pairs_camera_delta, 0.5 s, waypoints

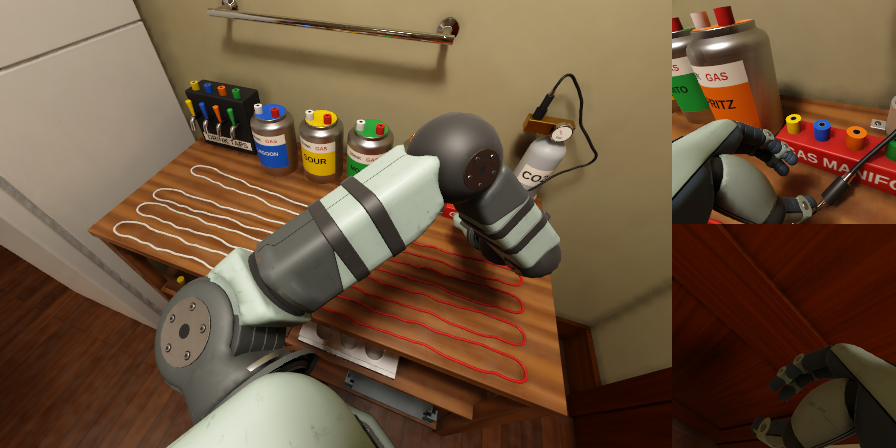R 587 348 90, 0 65 76, 85 40 -33, 26, tips 13 20 104, 20 58 105, 5 59 105, -8 34 56. L 335 3 662, 54 24 81, 51 67 -54, 30, tips 12 -18 105, 20 -61 106, 5 -61 106, -8 -34 55. Base. Head 52 50. Camera 582, 0 -64 -77

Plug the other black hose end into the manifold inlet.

R: position x=+0 y=+0 z=+0 rotation rx=-0.1 ry=+0.0 rz=+0.0 grip=+1 thumb thumb_x=+0 thumb_y=+0 thumb_z=+0 index index_x=+0 index_y=+0 index_z=+0 middle middle_x=+0 middle_y=+0 middle_z=+0 ring ring_x=+0 ring_y=+0 ring_z=+0 | L: position x=+39 y=+10 z=+51 rotation rx=-4.2 ry=-2.2 rz=+2.6 grip=-1 thumb thumb_x=+0 thumb_y=+0 thumb_z=+0 index index_x=+0 index_y=+0 index_z=+0 middle middle_x=+0 middle_y=+0 middle_z=+0 ring ring_x=+0 ring_y=+0 ring_z=+1 | base forward=+0 left=+0 turn_left=+0.0
